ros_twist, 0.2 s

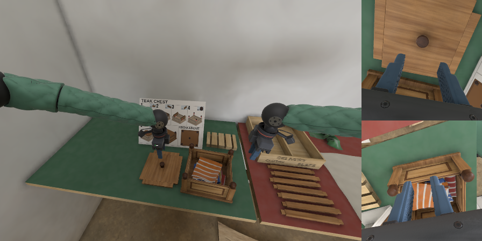R 544 -377 222, 4 10 -99, -94 33 0, 26. L 684 16 136, 1 0 -100, 96 -27 1, 49. Camera 149 -15 731, 79 -10 -60, -13 -99 0

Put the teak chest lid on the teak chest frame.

right_twist: {linear: {x: -0.034, y: -0.056, z: 0.007}, angular: {x: 0.00, y: 0.00, z: 0.00}}
right_gripper: {position: 0.026}
left_twist: {linear: {x: 0.006, y: 0.016, z: -0.095}, angular: {x: -0.01, y: 0.01, z: 0.00}}
left_gripper: {position: 0.052}
